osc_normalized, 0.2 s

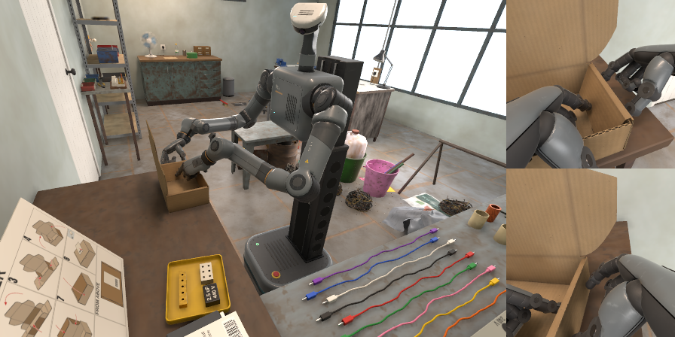R 574 -145 41, 4 67 -74, 100 -7 0, 42, tips 16 7 123, 27 87 125, 6 44 75, -13 40 66. L 512 -81 31, -4 -54 -84, -100 -2 6, 73, tips 17 13 122, 29 -108 123, 6 -44 75, -13 -40 67. Base. Camera 687 891 614, -38 -78 -49, -91 41 4

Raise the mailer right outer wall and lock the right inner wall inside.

[-0.003, 0.017, 0.000, 0.000, 0.000, 0.000, 0.13, 0.000, 0.000, 0.000, 0.001, -0.010, 0.000, 0.000, 0.000, 0.000, 0.000, 0.000, 0.000, 0.002, -0.052, -0.014, 0.000, 0.000, 0.000, -0.51, 0.000, 0.000, 0.000, -0.001, 0.016, 0.009, 0.000, 0.000, 0.000, 0.000, 0.000, 0.000, 0.000, 0.000, 0.000]
